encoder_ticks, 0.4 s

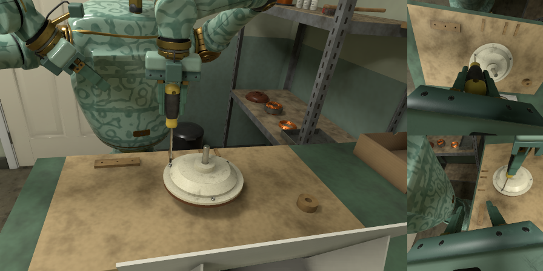R joints 93 65 -51 132 -78 90 -54, 351 -140 254, -11 69 -71, 99 16 0, 50. L joints 141 9 -110 92 156 -94 83, 461 -2 219, 0 1 -100, 30 95 1, 33. Torso joints 226. Base. Camera 997 -196 471, -77 41 -48, 42 90 9
3105,2786,1468,3547,1161,3069,1431,50,3657,2148,794,3096,3828,978,2995,33,226,0,0,2048

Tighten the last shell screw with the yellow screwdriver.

3105,2786,1467,3546,1161,3069,1431,50,3626,2158,819,3113,3796,968,2921,23,226,0,0,2048
